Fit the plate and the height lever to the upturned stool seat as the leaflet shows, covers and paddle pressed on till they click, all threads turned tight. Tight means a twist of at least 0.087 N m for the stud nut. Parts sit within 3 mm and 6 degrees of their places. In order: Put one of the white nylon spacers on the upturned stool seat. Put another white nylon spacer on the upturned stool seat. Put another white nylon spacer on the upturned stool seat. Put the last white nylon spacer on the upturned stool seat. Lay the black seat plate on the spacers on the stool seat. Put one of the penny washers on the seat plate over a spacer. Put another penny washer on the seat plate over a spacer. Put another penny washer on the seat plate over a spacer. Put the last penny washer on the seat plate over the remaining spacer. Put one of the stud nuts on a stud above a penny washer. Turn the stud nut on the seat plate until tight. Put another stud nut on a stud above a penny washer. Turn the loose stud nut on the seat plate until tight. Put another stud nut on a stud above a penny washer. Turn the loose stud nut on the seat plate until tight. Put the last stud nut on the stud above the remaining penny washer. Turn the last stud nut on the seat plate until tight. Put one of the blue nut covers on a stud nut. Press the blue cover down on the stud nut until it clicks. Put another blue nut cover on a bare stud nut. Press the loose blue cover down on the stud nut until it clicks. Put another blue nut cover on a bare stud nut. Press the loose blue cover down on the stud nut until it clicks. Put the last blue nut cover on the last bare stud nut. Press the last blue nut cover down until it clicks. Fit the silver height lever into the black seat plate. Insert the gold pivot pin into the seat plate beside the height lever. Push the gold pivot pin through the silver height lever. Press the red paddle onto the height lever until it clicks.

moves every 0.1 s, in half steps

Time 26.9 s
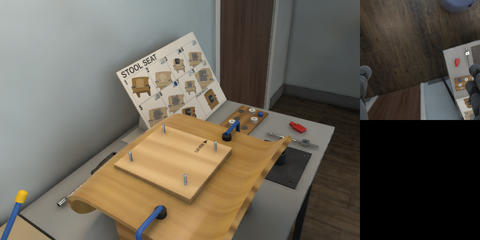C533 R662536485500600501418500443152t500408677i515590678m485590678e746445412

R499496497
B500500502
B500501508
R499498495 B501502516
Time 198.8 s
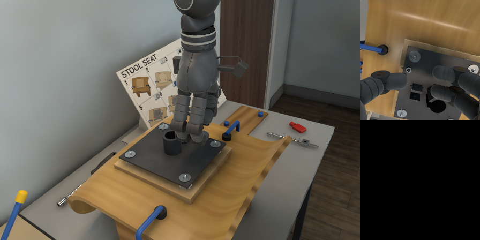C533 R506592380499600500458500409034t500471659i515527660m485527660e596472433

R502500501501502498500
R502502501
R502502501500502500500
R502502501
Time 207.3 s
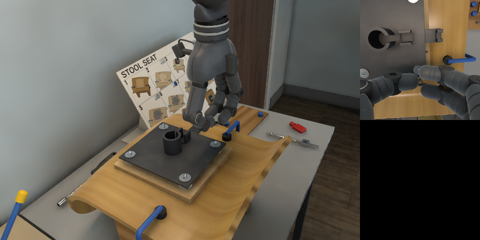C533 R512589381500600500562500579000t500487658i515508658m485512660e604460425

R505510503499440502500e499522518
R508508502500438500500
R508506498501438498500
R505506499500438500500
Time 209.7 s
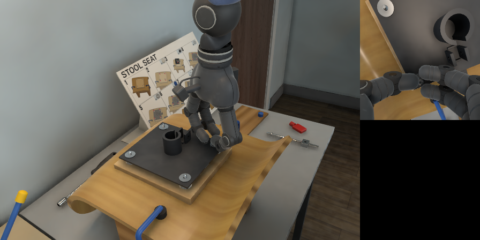C533 R511598379496600504451495587000t500487658i515508658m485512660e598462425

hold
Rt500503499m500495497
hold
hold
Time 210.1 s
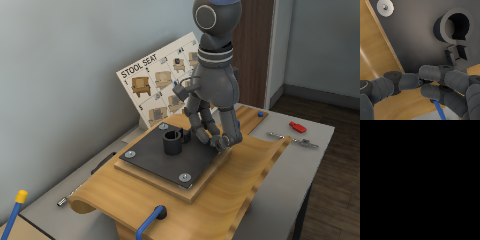C533 R511598379496600504451495587000t500487659i515508658m485512660e598462425

hold
R504500498
hold
hold
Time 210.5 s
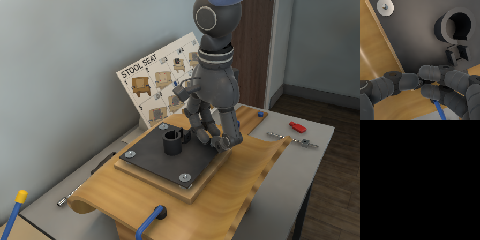C533 R511598379496600504451495587000t500487659i515508658m485512660e598462426

R501498498502500501500
hold
R504500498
hold
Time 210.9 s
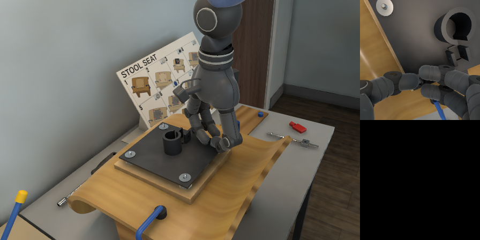C533 R511599379496600505451494587000t500487659i515508658m485512660e598462425

hold
R501498498
hold
hold
R501500498
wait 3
R503498499500524500500e497502501
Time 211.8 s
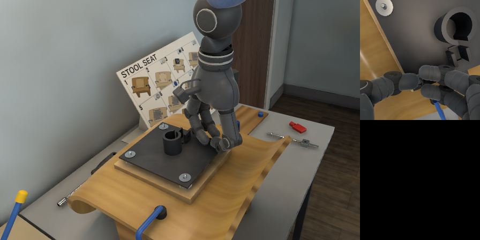C533 R511599379496600505451494587000t500487659i515508658m485512660e597462425

R502498501498550499500
R501498503498574499500
R501498505497590501500
R501498505497598501500
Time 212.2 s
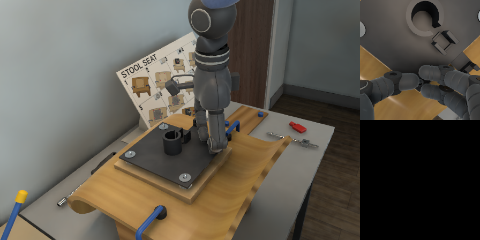C533 R511599380499600504500496600000t500487659i515508658m485512660e596463426

R503498506497600501500e499516513
R504498505497598501500
R507496504499598502500
R507496504499598502500
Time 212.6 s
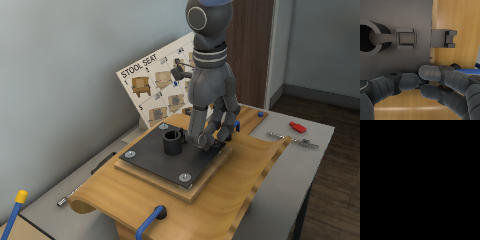C533 R511599381501600501567498574000t500487659i515508658m485511660e598467429

R507498504499598502500
R508498502499596502500
R509496501501596503500
R510496499502596501500
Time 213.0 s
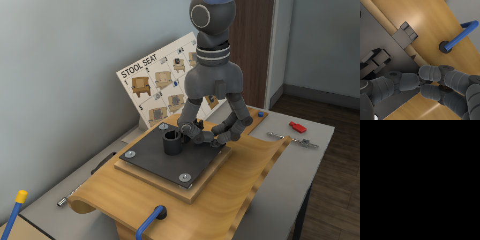C533 R512599382500600500599500511000t500487659i515508658m485511660e600471433

R508496498502596501500e505512507
R506496497500594500500
R507496495500596500500
R507496495500596500500
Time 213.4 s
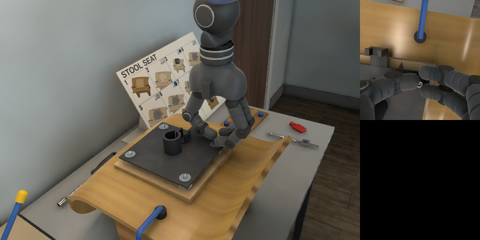C533 R514599381500600500582500443000t500488659i515508658m485512660e601474435

R507496495502594501500
R506496494502596501500e499510506
R504496493500596500500
R503496495500596500500
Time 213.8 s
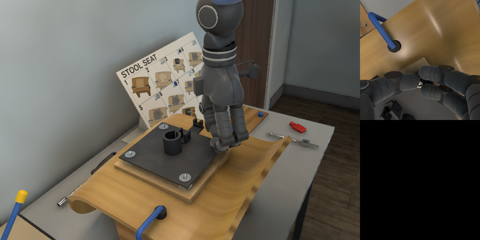C533 R515599380500600500525500403000t500488659i515508658m485512660e601476436

R503496495500596500500
R501496494500594500500
R501496494502596501500
R500496496502596501500e492508502
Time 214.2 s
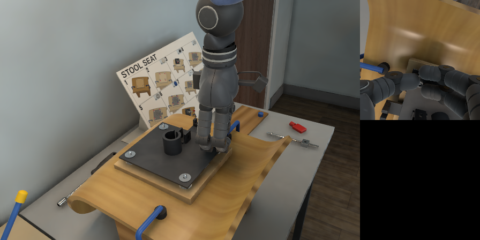C533 R514599379500600500455500411000t500488659i515508658m485512660e600479438

R499496495500596500500
R498496496500596500500
R498496499500596500500
R498496499500596500500
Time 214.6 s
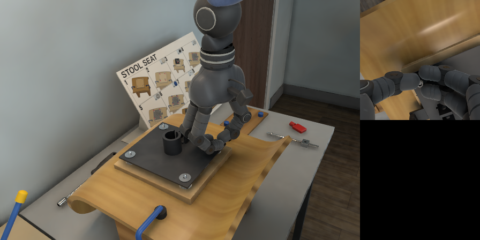C533 R513599378500600500408500462000t500488659i515508658m485513660e598481439

R498496499500596500500
R497496501503596499500e491508504
R497496501503582499500
R500496500500544500500
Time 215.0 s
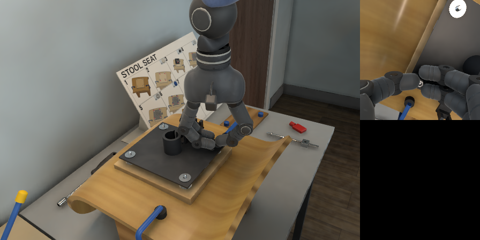C533 R512599378500600500404500528000t500488659i515508658m485513660e596483440

hold
hold
R505496499500494500500m500495498e504486493
R505496499500486500500t500501499m500498499e505466482
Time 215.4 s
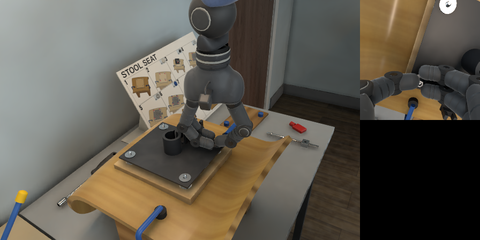C533 R512599378500600500405500532000t500488659i515508658m485512660e597483439

R507496500500466500500t500499500i500501500m500501500e508458477
R508496498500444500500t500498500i500502500m500502500
R510496499500424500500t500496500i500504500m500504500
R509496501500410500500t500495500i500505500m500504500e510490494
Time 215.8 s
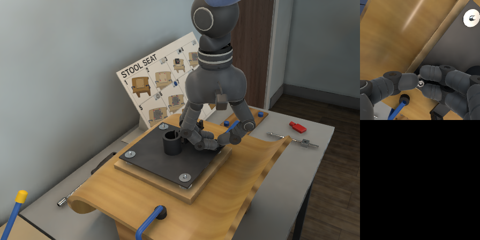C533 R513599378500600500400500503002t500486659i515509658m485514660e598476436

R508496502498404499500i500505501m500502500e511488493
R508496502498402499500i500504501e510490494
R506496501500404500500i500503501e508490498
R505498503500406500500i500502501
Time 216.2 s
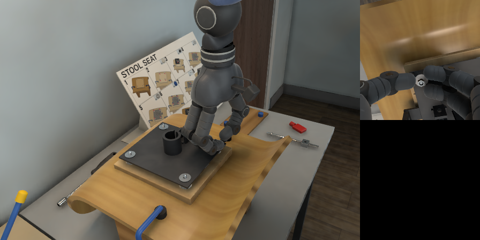C533 R514599379500600500428500431011t500482659i515515659m485517660e600473434

R505498503500410500500e507510508
R504498505498410499500
R504498505498408499500
R502496504500406500500
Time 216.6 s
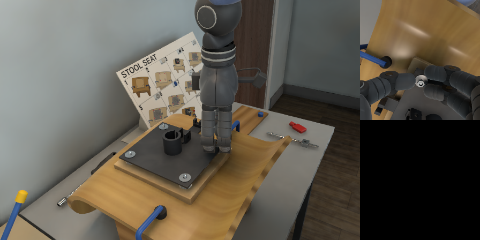C533 R515599380501600500488500401011t500482659i515515660m485517660e601473434

R502496504499408502500
R500496504500408500500
R500496504500406500500
R498498503500406500500
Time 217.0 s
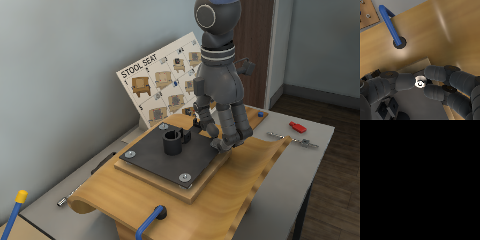C533 R514599381500600500555500416011t500482659i515515660m485517660e601471433

R498496503500408500500
R497492501500408500500e501486491
R498490499499408502500e502484489
R497492498499406502500e500488493
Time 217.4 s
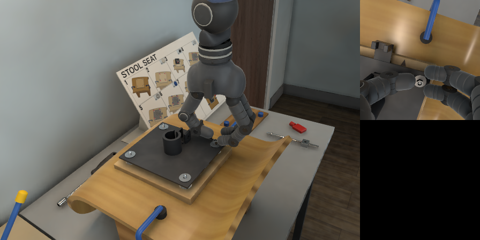C533 R513599382500600500596500470011t500482659i515515660m485517660e601468431

R496496500500404500500e495492493
R497502498500402500500
R496504495498402499500
R496500495498402499500
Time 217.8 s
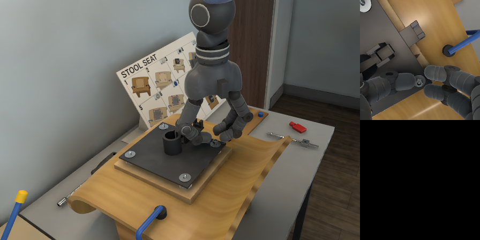C533 R512599382500600500591500542011t500482659i515515660m485517660e600466429

R499498495500404500500e492488491
R500498493499402502500
R500496493499404502500
R500496493500404500500e494488490
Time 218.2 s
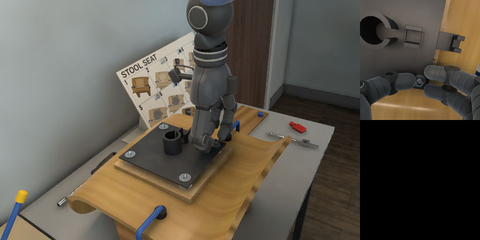C533 R511599381500600500540500591011t500482659i515515660m485517660e598463426

R501496491498404499500
R502498489498406499500
R503498495499434502500
hold
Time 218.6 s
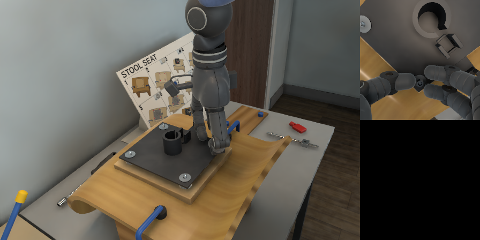C533 R511599379500600500482500598011t500482659i515515660m485517660e597460424

R503496499500496500500
hold
R502496497500500500500t500503500i500498500m500497500
Rt500506500i500495500m500495500
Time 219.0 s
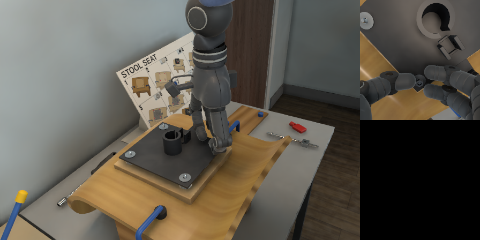C533 R511599379500600500477500597010t500483659i515515660m485516660e597460424

Rm500495500
Rt500504500i500495500m500495500
Rt500501500i500495500m500499500
R503498499t500500499i500500499m500498499
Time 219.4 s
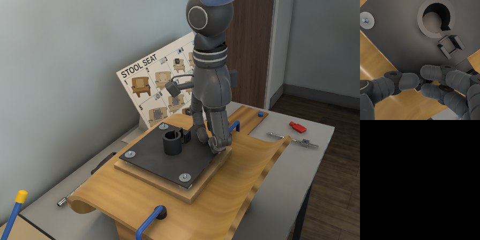C533 R511599379500600500477500597001t500487659i515509660m485512661e597460424

Rt500502498i500500499m500497498
Rt500504496i500499498m500495497
R503498499500502500500t500505497
R503496499500522500500t500506497i500497499e499502502
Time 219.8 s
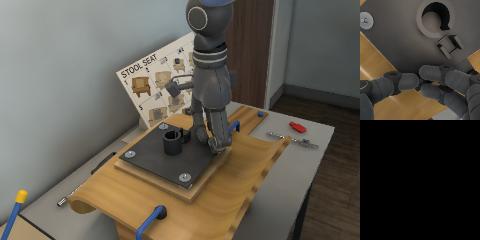C533 R511599379500600500479500598001t500487658i515508658m485512661e597460424

R502496501500548500500
R502496504502572501500m500494497
R503496506502590501500
R503498506500596500500
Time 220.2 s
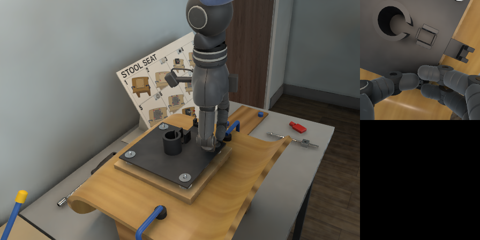C533 R511599380500600500535500594000t500487659i515506658m485512661e598462425

R506498506500598500500e505516515
R506498506502598501500
R509498505502598501500
R509498505502598501500
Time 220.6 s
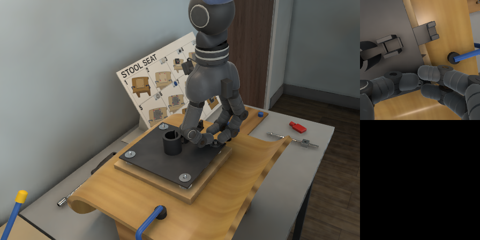C533 R512599381499600500589501547000t500487659i515506658m485512661e600465428

R510498503501598498500
R511498502501598498500
R509498501502596501500e503514511
R510498499502594501500e504512509
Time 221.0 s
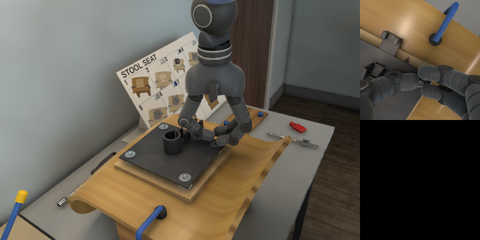C533 R513599382500600500597500476000t500488659i515506658m485513661e601468431

R511498497500594500500e503514511
R509498496500594500500
R509498496501592498500
R507496495501592498500
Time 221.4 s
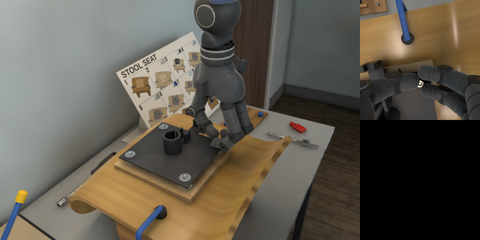C533 R514599381500600500559500419000t500488659i515506658m485513661e602471433

R508498493500594500500
R507498492502596501500
R504498493502594501500e494512506
R502498492500594500500m500492496e494510506
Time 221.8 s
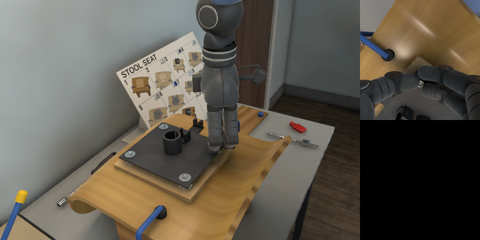C533 R515599380500600500492500400000t500488659i515506658m485513661e601473435

R502496492500594500500
R501498494500592500500
R500498493500594500500
R499496495500594500500
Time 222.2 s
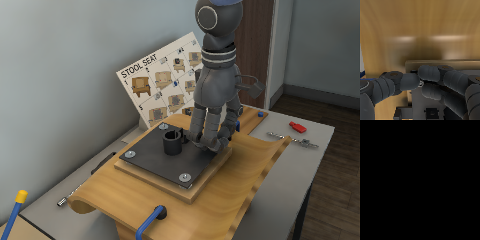C533 R514599379500600500430500429000t500488659i515506658m485513661e600476436

R496496495500594500500
R496498495502596501500e491512504
R495498497502598501500
R494498499500598500500
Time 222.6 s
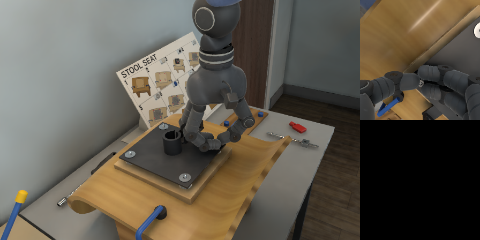C533 R513599378500600500401500483000t500488659i515506658m485513661e598478437

R496496500500596500500
R497496501500572500500
R500498500500534500500
hold
